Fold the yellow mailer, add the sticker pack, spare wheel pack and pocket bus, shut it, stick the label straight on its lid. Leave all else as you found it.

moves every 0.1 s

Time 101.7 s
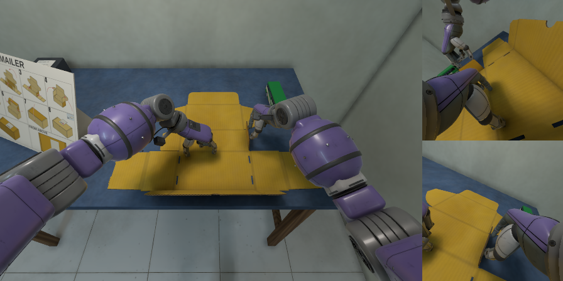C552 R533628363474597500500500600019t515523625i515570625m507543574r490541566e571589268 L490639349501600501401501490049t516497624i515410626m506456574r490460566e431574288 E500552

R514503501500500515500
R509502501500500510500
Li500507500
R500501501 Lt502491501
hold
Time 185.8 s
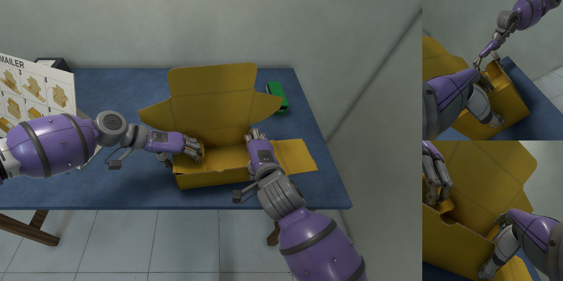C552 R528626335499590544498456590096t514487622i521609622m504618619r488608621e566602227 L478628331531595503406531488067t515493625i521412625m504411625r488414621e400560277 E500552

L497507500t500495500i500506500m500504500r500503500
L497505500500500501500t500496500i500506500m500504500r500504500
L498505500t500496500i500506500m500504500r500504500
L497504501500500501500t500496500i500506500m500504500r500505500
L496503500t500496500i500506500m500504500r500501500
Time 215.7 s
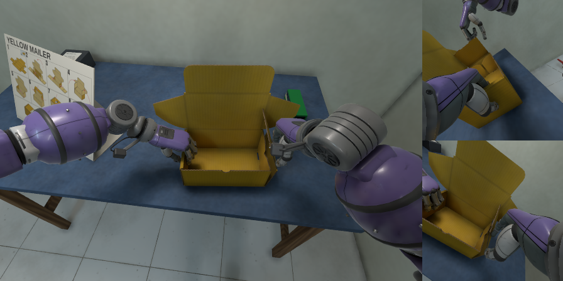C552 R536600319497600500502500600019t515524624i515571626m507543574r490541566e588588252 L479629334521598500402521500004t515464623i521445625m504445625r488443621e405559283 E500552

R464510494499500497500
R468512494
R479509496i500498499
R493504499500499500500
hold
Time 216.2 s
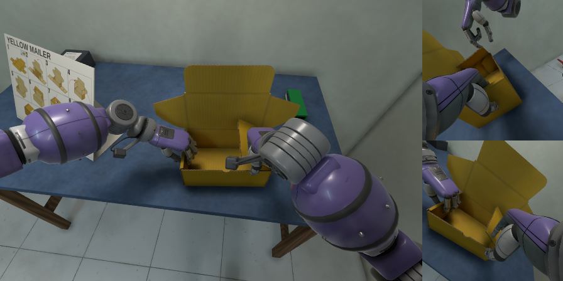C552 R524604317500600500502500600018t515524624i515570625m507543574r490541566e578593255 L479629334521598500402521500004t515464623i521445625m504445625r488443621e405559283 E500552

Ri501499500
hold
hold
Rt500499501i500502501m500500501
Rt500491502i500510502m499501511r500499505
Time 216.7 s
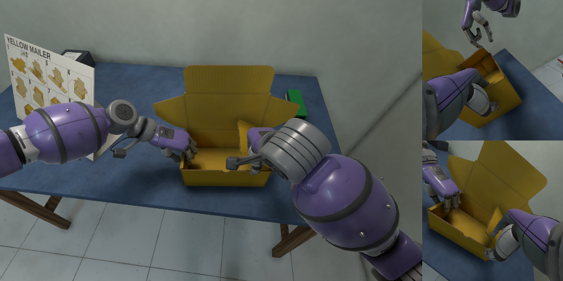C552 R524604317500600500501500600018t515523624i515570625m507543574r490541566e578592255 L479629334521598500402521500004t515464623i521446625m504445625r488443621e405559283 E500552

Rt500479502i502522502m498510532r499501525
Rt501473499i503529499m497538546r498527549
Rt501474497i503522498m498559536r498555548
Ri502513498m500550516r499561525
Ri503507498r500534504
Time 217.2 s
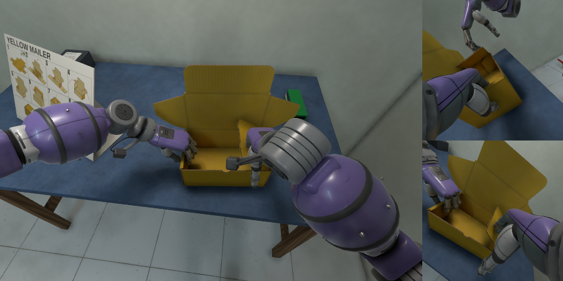C552 R524604317500600500501500600095t515490624i518603625m504598626r488590624e578592255 L479629334521598500402521500004t515464623i521446625m504445625r488443621e405559283 E500552

Ri503505498r500516497
Ri504504499m500502499r500507499
Li499516493m500510495
R502503501500496500500t500509501i501495501m500495499r500495500
R505507503500488500500i500490501m500495500r500490500
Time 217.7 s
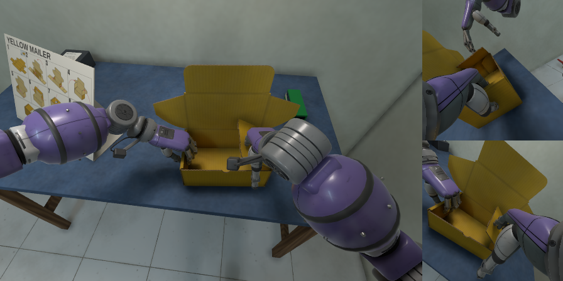C552 R524605317500600500499500600096t516490624i521606624m504604625r488605622e579592254 L479629334521598500402521500004t515464623i520445625m504445625r488443621e405559283 E500552

R507510505500482500500t499507500i500491501m500494500r500495500
R507511506500480500500t499502501i500496501m500499501r500496500
R506509506500481501500t500507501i500496501m500496500
R506505507500481501500t500501500i500497500m500496500
R507503508501481501500
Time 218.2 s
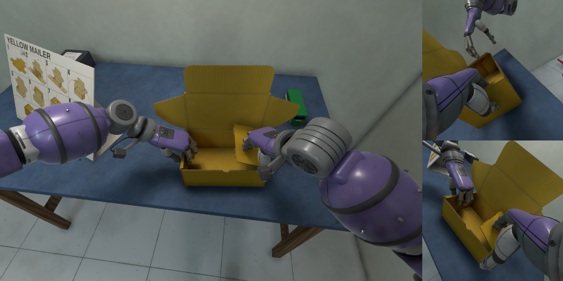C552 R527609320500600501465499594081t515501625i521596625m504597625r488597622e590586252 L479629334521598500402521500004t515464623i520445625m504445625r488443621e405559283 E500552

R507503508501481501500
R506503507501481501500
R506503507502481501500
R506503507502482502500i501501500
R505504507503482504500
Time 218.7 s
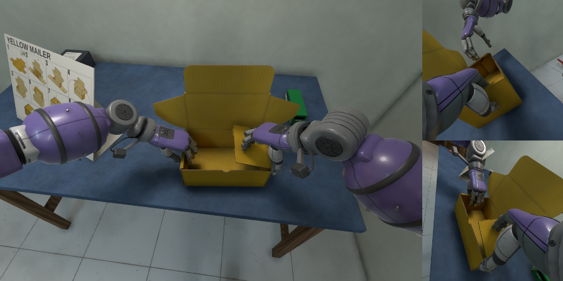C552 R531610324497600504434495575082t515498624i521595625m504596625r488596622e599579252 L479629334521598500402521500004t515464623i520445625m504445625r488443621e405559283 E500552

R505505507504482505500
R505506507504483505500
R504506507504483506500i500501500
R504506507504483507500
R503506507504484508500
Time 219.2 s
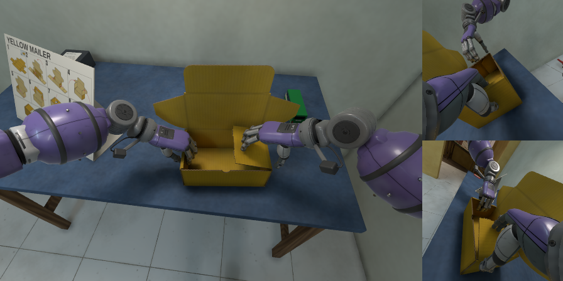C552 R533613328484598508414482548083t515498624i521596625m504596625r488596622e602575253 L479629334521598500402521500004t515464623i520445625m504445625r488443621e405559283 E500552

R502506508504483508500i500500501
R502506509503483507500
R502505509502482506500i500499500
R501504509502482505500
R500504509501482503500m500501500
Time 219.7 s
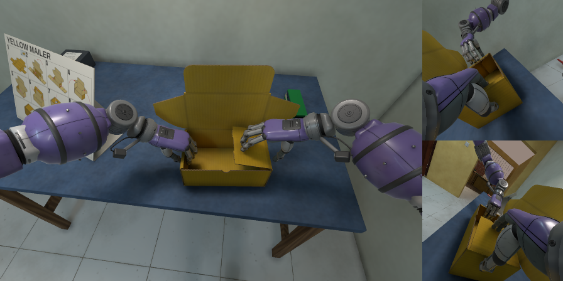C552 R533615332468595506407467517082t515498624i521595626m504595625r488596622e596577260 L479629334521598500402521500004t515464623i520445625m504445625r488443621e405559283 E500552

R499503507500486502500
R499502504500493501500
R500501501
Rm499501501
hold
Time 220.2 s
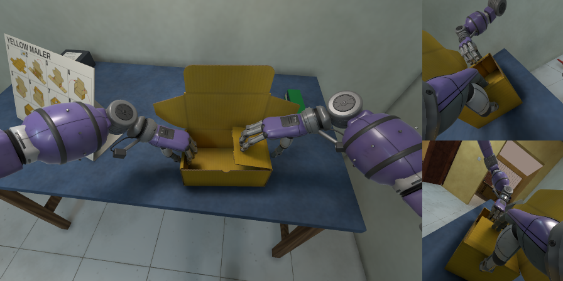C552 R533615334465594502406465504083t515498624i521596625m504596625r488596622e592577265 L479629334521598500402521500004t515464623i520445625m504445625r488443621e405559283 E500552

hold
hold
R500502501m500499500
Lm501511494
hold
hold
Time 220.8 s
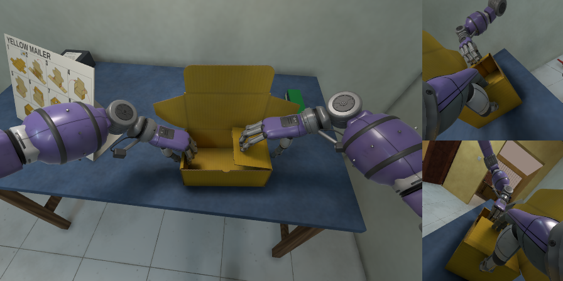C552 R533616334465594502406465504083t515498624i521596625m504597626r488596622e592577265 L479629334521598500402521500004t515464623i520445625m504445625r488443621e405559283 E500552

R498509501500498499500t500506500i500495500m500496499r500496500
R497517502500496499500
R499518502t500506500i500495500m500495500r500496500
R502515501500499499500t500501500i500495500m500494500r500496500
R503513500500500498500i500495500r499496500
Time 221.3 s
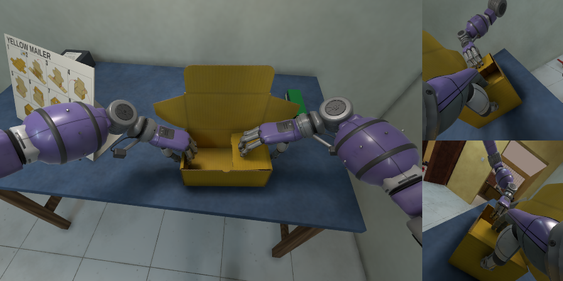C552 R533622334466594501406466501073t515503624i521591625m504592625r488591622e589579267 L479629334521598500402521500004t515464623i520445625m504445625r488443621e405559283 E500552

R502512500t500502500i500499500m501500500r499495500
R502511501t500509500i500497500m501500500
R503510501500500499500
R503508501t500508500i499495500m500497500r500497500
R503507500500500499500t500506500i499493500m500496500r500496500
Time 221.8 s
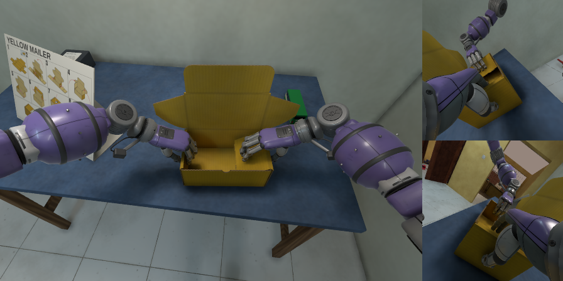C552 R534628334468595501405468501064t515510624i521588625m504590625r487586622e588579267 L479629334521598500402521500004t515464623i520445625m504445625r488443621e405559283 E500552

R503507500500500498500t500505500i499493500m500496500r500495500
R503506501t501505500i500493500m500496500r500496500
R503504501t501505500i500493500m500497500r501499500
R503503501t500505500i500494500m500497500r501498500
R503502501500500499500t500504500i500494500m500497500
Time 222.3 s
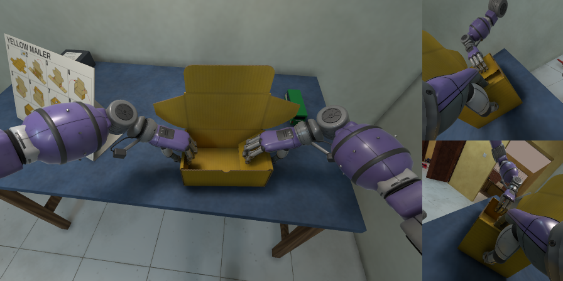C552 R535630334470595500405470501052t515516624i521583625m504584625r488582622e588580267 L479629334521598500402521500004t515464623i520445625m504445625r488443621e405559283 E500552

R503502501t500504500i500493500m500497500
R504503500500500499500m500497500
R504503500t500503500i500493500m500497500r500499500
R503502500500500499500t500506499m500496500
R503500501t500507499i500493499m500496500r500498499
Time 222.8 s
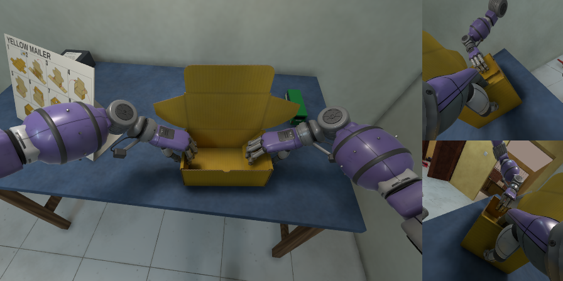C552 R537631334471596501404471501042t515522624i521578626m504579625r488580622e588579267 L479629334521598500402521500004t515464623i520445625m504445625r488443621e405559283 E500552

R503500501500500499500t500508499i500492499m500496500
Rt500507499i500492499m500496500r500498500
R501500500t501508498i500491499m500495499
R500500500t501509498i500491499m500495499 L500500500500500500500
Rt501510497i500491498m500496499r500498500
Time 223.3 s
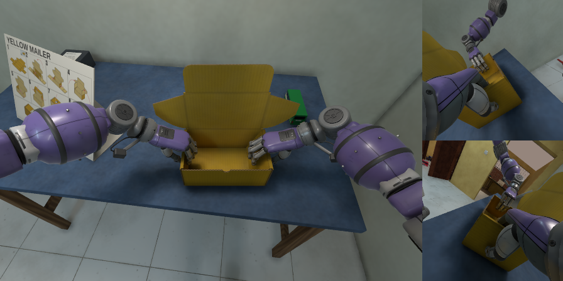C552 R538631334472596501404472501028t515529623i521571625m505573624r488578622e588579267 L479629334521598500402521500004t515464623i520445625m504445625r488443621e405559283 E500552

Rt501511498i500492499m500496500
R499500500t501512497i499492498r500498500
Rt501513497m500497500r500497500
Rt502514496i500492498m500496499
R499499500t502515495i500491498r500497500 L501502500
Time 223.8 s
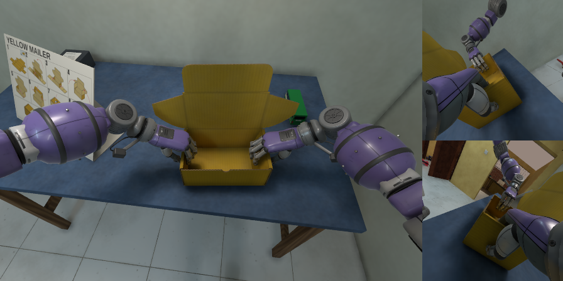C552 R538631334473596501404473501021t515532623i521567625m505568624r488574622e588579267 L479629334521598500402521500004t515464623i520445625m504445625r488444621e405559283 E500552

R499498499t502517495i500490498m500496499r500497499 L501504499
R500499499499500499500t502518494i500489497r500497499 L501505499500499500500
R501500500t502519494i500488497m500495499r500497500
Rt503520493i499487496m500494498
Rt503521493i499485496m500493498r500498500
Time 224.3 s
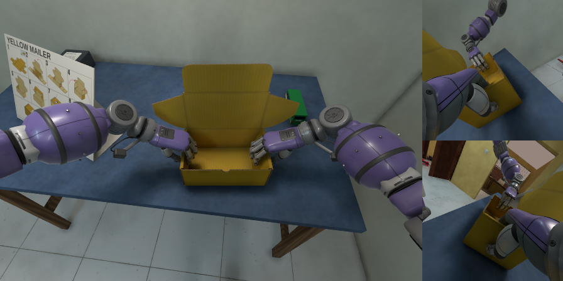C552 R539631334474596500404474501020t515533623i521568625m504568625r488570621e589579267 L479629334521598500402521499004t515464623i520445625m504445625r488444621e405559283 E500552

R501500500500500503500t503522492m500492498r500497500
R502500500501500508500t503523491i500484495
R502500500501500511500t503524490i499482494m500491497r500497499
R502501500500500512500t503525489m500490496r500496499 Lt502472488i500515494r500504498
R501501500500500509500
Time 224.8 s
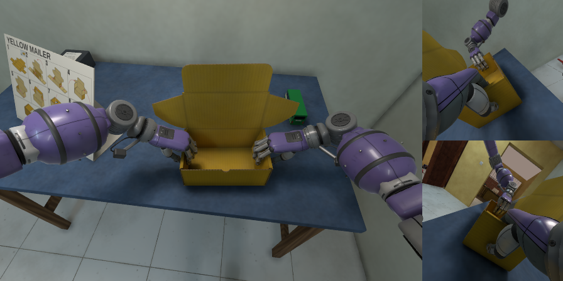C552 R539631334459591501409459501016t515535622i520565625m504566624r488567621e587580267 L479629334521598500402521499004t514464623i520445625m504445625r488443620e405559283 E500552

R499500501500500504500t504525490i500483495
hold
hold
Rt504527489i499486495m500495498r500498500
Rt501516495i500493499m500497501r500497501
Rt501516497i500487495m500488494r500488495
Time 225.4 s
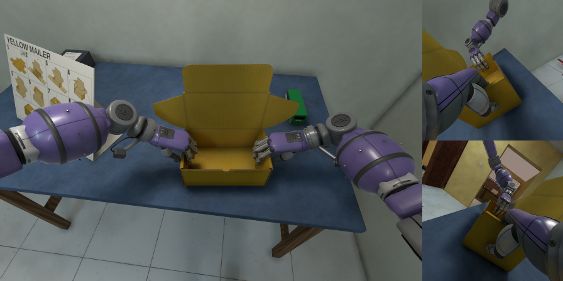C552 R539631334459591501409459501015t515534623i521563625m504564624r488565621e587581267 L479629334521598500402521499004t514464623i520446625m504445625r487443620e405559283 E500552

Ri500487495r500488495
Ri500489496m500490495r500491496
Ri500494498m500496498r500496498
Ri500495498m500496498
Rt501518496i500493498m501495498
Ri499493497m501494497
hold
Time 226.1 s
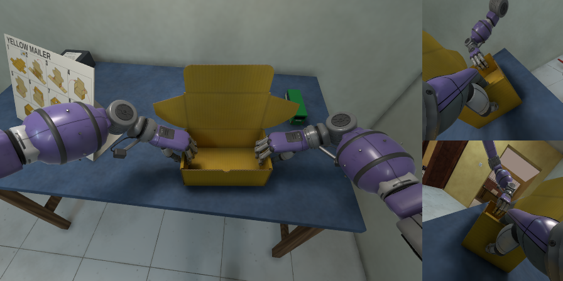C552 R539631334459591501409459501008t515532626i521555622m504556621r487557618e587581267 L479629334521598500402521499004t514464623i520445625m504445625r487443620e405559283 E500552

hold
R499503500500500499500
R499505500500499497500
R499507500500499496500
R498508500500500496500t501516496i500492496
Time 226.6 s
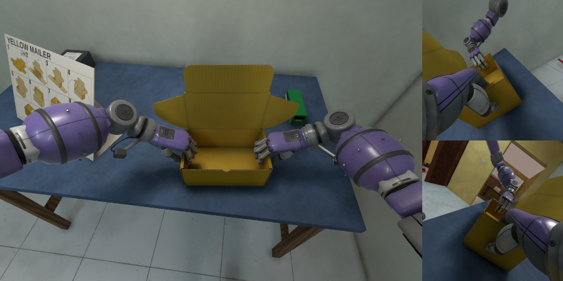C552 R539631334463593501407463500007t515533626i521556622m504556621r487557618e587580268 L479629334521598500402521499004t514464623i520445625m504445625r487443620e405559283 E500552

R498508500i499490496
R498507500499500499500t500515497
R498504500499500498500i499490495
R498501500499500497500i500489495
R498501500500500498500
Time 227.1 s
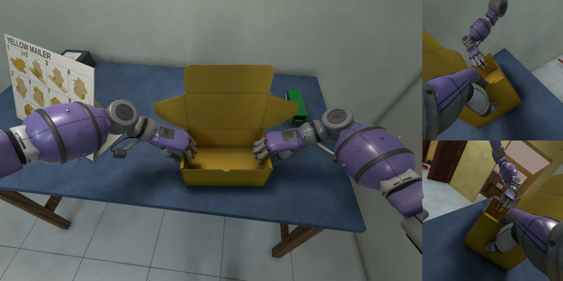C552 R539631334469595500405469500007t515533627i522555622m504555621r487557618e588579267 L479629334521598500402521499004t514464623i520445625m504445625r487443620e405559283 E500552

hold
hold
Rt498499499i500506500m500508501r500507499
Rt498489499m500507499r501506499
Rt499490499i498506500m501506499r502506499
Rt500486499i499506499m501507499r501507499
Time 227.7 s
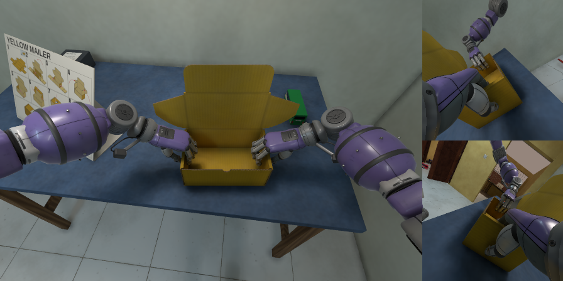C552 R538631334469595500405469500021t513525626i522560622m505562620r488563617e588580267 L479629334521598500402521499004t514464623i520445625m504445625r487443620e405559283 E500552

Rt499494499i500509501m500510503r499511502
Rt499502499i501513503m499511504r499509503
Rt499507499i500507502m499506503r499504503
Ri500504502m499503502r500501502
Rt500504499r500501502
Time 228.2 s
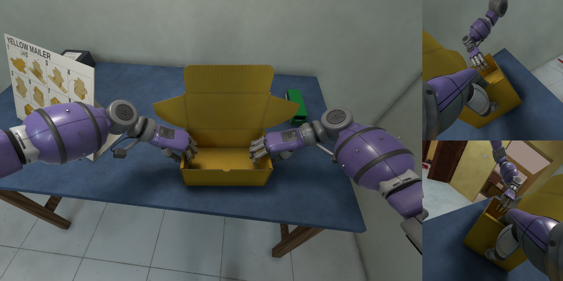C552 R539631334469595500405469500034t512525624i521573625m504574625r488574621e588580267 L479629334521598500402521499004t514464623i520445625m504445625r487443620e405559283 E500552

Rt500502500m500500501
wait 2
R500505502
R500509503
R500510504
R500510504 Lr500503498
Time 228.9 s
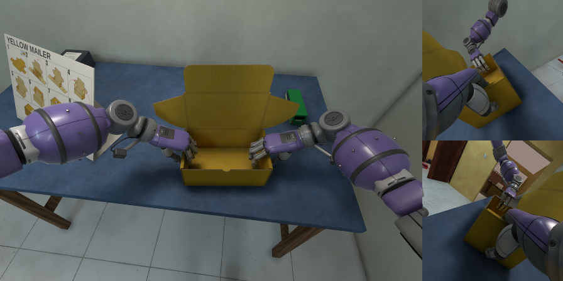C552 R539634335468595500405468500032t513526624i521574625m504574625r488574621e586580268 L479629334521598500402521499004t514464623i520445625m504445625r487443620e405559283 E500552

R500509502
R500507501
R500507500
R500509500i499501501 Lm501511495r500502499
R501511500
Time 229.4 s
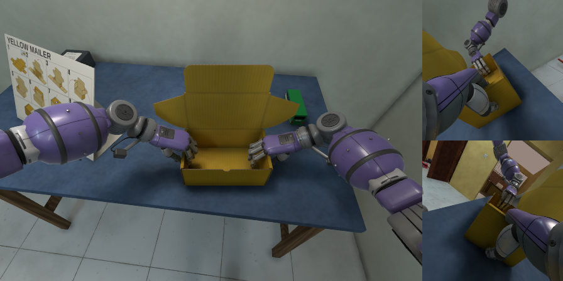C552 R538637336468595501405468500033t513526624i521574625m504574625r488574621e584581270 L479629334521598500402521499004t514464623i520445625m504445625r487443620e405559283 E500552

R501512499499500499500i499500501r500500501
R501512499r499500501
Ri500498499
R501512498i501499499r499499500
Ri501501499r500499499
Ri502501499r501499499
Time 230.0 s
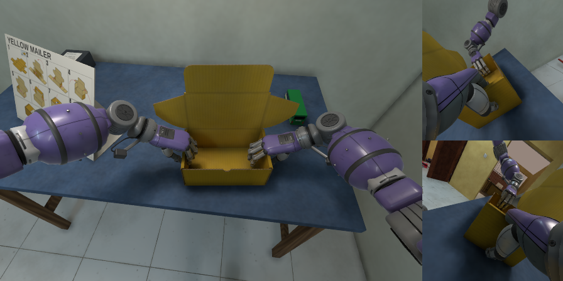C552 R538637336468595501405468500033t513526624i522574625m504574625r487574621e584580270 L479629334521598500402521499004t514463623i520445626m504444625r487442620e405559284 E500552

hold
R501510498i499500500r500501500 L500505500500500500500t502479492i500512495m500509496r500502499
R501501498i499500501 Lt500493498i500504499m500503499r500501500
R501490498t500499500m500501500 Lt500501500i500499500m500499500r500499500
R500480498t500498500i500501500m500502500r500501500 Lt500501500
R500473499t501493500i500505500m500505500r500504500 L500502500t500502500i500498500m500498500r500498500
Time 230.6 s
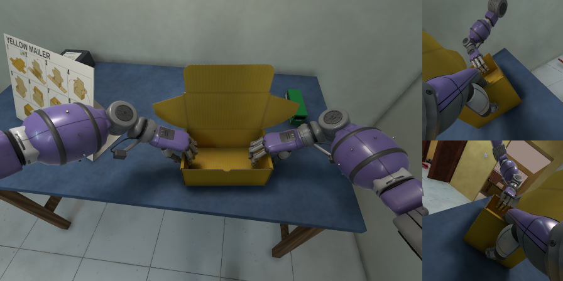C552 R538632335469595500405469500034t513525624i521574625m504575625r487574621e586580268 L479630334521598500402521499007t514465624i520443626m504443625r486442620e405560283 E500552

R501472499t501487500i500510500m500509500r500509500 L500489501t500502500i500498500m500498500r500497500
R500473500t502487500i500510500m500509500r500509500e511490500 L500476502t500505500i500493500m500494500r500494500
R500475500i500505500m500504500r500505500 L500470503t500511500i500488500m500489500r500489501
R501476499500501500500i500499500 L500471503500499500500t501515501i500485500m500487500r501488501
R504477496499508499500i500498500m500499500 L497474499500492499500t501517501i500484500m500483500r501484501
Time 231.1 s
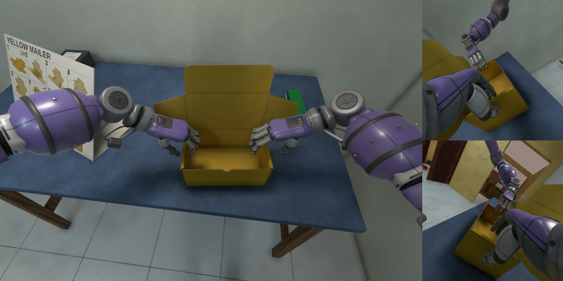C552 R539619335469595500405469500058t515511625i521585625m504584625r487584621e592576267 L479620335521598501402521499026t514474624i520433626m504434625r486432621e402554283 E500552

R506479492499515498500 L494478493500485498500t500513500i500487499m500486500r501487501e476483485
R506479489499518498500 L492479490500482497500t500507500r500491500e474481482
R506480490500518498500 L492480490500482496500i501496500r500497500
R507483493500518500500 L488483492501482496500
R508485494500518502500 L483485494501482495500
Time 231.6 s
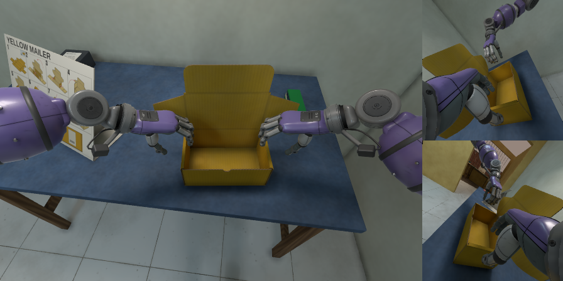C552 R542606331474596509409473532058t515511625i521583625m504583625r487584621e605571254 L474606331525596509409526468057t515489625i521417626m504417625r487417622e389544273 E500552

R509487494501517505500 L479488495502483494500
R510489495502517506500 L475490495502483494500
R510490496502517507500 L474491495502482494500
R510490497503518507500 L475490496502482493500
R509491497502517506500 L477491496502483493500
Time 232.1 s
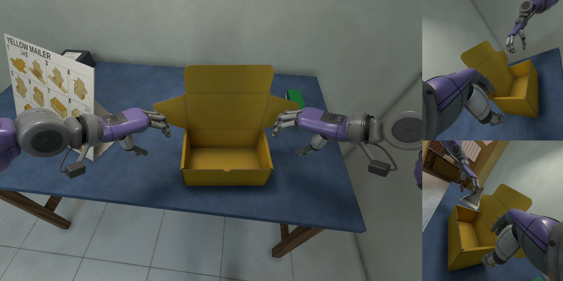C552 R548599329469592522428462558058t515511625i521583625m504583625r487584621e613566239 L462600329531592523429538441057t515489625i521417626m504417625r487417622e379539258 E500552

R509491496502516506500 L477491496502483493500
R509491496502516506500 L475491496502483493500
R509490496502516506500 L475491496502483494500e493501470
R508490496502517507500 L475491496502483494500e494495474
R508490496502517507500 L475490497502482494500
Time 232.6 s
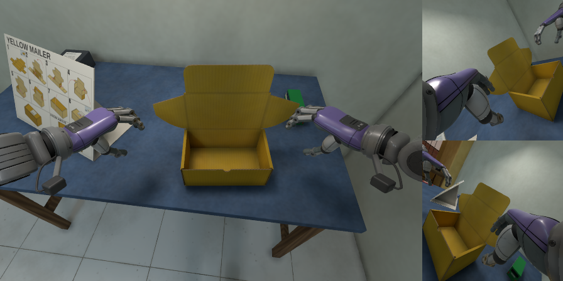C552 R552594327467588534451453574058t515511625i521583625m504583625r487584621e616562228 L450595327533588534452547426057t515489625i521417626m504417625r487417622e374539241 E500552

R509490496502517506500 L474490497502482494500
R509490497502517506500 L475489497503483493500
R507494498502513504500 L483492497503488495500
hold
R501500500500501500500 L499500501500499499500
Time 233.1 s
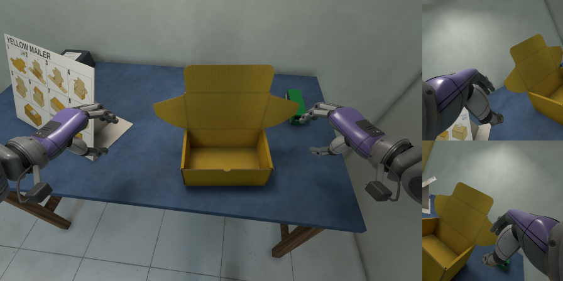C552 R556589326469583546478446582058t515511625i521583625m504583625r487584621e606575217 L439589326530583546478553418057t515489625i521417626m504417625r487417622e372532235 E500552

L500501501
hold
hold
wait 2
L500500499
hold
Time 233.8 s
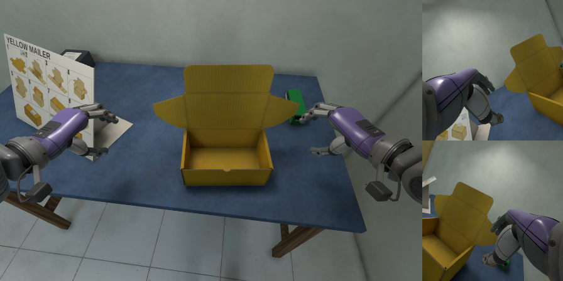C552 R556589326470583546478447582058t515511625i521583625m504583625r487584621e606575217 L439589326531583546478553418057t515489625i521417626m504417625r487417622e372532234 E500552

hold
L500500500
hold
E504499
E522493
E552483
E586470
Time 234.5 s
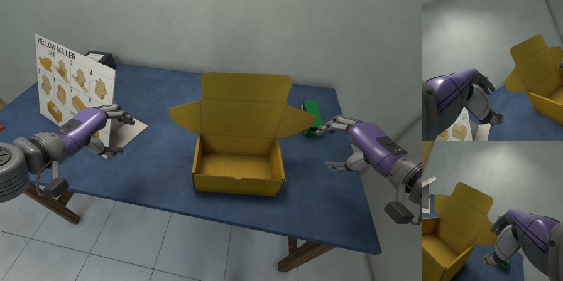C550 R568590317476583550488447584058t515511625i521583625m504583625r487584621e604576203 L451590332536583542468553422057t515489625i521417626m504417625r487417622e374533250 E507550

E615460
E633454
E638452
E628456
E606463
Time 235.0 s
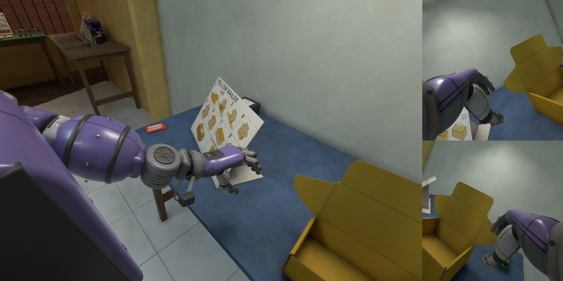C536 R607595249513583554545447572058t515511625i521583625m504583625r487584621e561581139 L527595335555583509425553460057t515489625i521417626m504417625r487417622e415538322 E547536

E573475
hold
hold
hold
hold
hold
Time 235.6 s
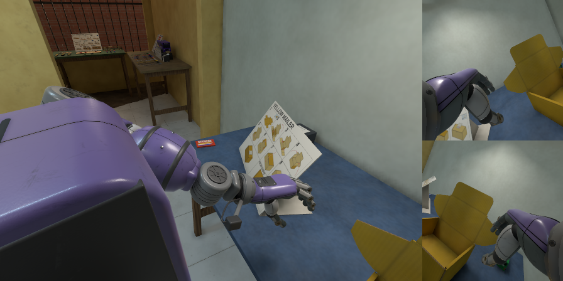C532 R609597228523583550558447562058t515511625i521583625m504583625r487584621e543583127 L547597327555583498419553475057t515489625i521417626m504417625r487417622e434539335 E558532

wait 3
B500501500
B500503500
B500505499
B500507499
B500508499
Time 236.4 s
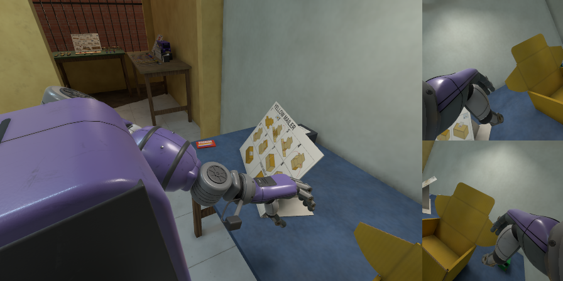C532 R609597228523583550558447562058t515511625i521583625m504583625r487584621e543583127 L547597327555583498419553475057t515489625i521417626m504417625r487417622e434539335 E558532

B500509499
R500500500 B500511499
B499513499
B499515498
B500516498
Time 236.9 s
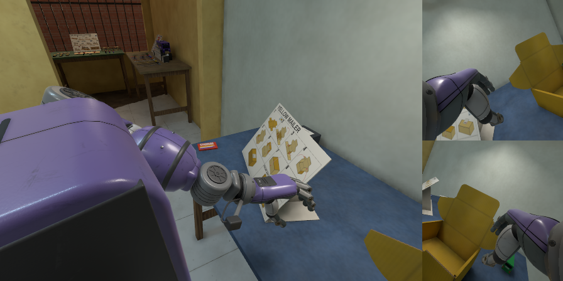C532 R609597228523583550558447562058t515511625i521583625m504583625r487584621e544583127 L547597327555583498419553475057t515489625i521417626m504417625r487417622e435539335 E558532

B500517498
B500519498
B499520498
B499522498
B499523498
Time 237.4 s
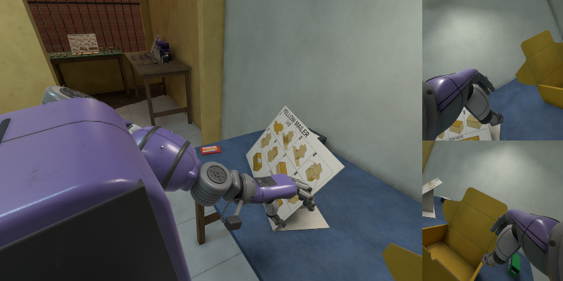C532 R609597228523583550558447562058t515511625i521583625m504583625r487584621e544583127 L547597327555583498419553475057t515489625i521417626m504417625r487417622e435539335 E558532

B500525497
B500525497
B500527497
B499528497
B499529497
